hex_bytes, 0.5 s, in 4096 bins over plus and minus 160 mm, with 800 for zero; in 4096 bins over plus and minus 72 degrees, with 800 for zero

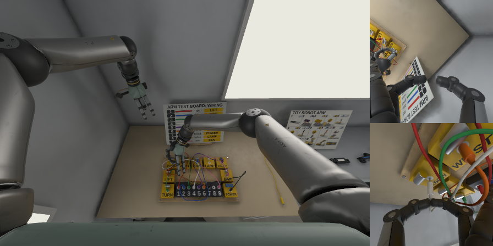R -91 721 318, -45 80 -39, 64 -1 -77, 0, tips 0 -10 129, 23 103 128, 0 5 132, -23 103 128. L -238 462 524, 1 100 0, -57 0 82, 16, tips 0 18 129, 23 -103 129, 0 -16 131, -23 -103 129. Base. Head 0 49. Camera 803, 0 75 66, 100 0 0

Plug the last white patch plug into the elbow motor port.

83B7FC7F38D77DC910FFF80080080080080080080080080080080080080C80A804800800800DEB8008008008008008008008008008008008008007FF7FF800800
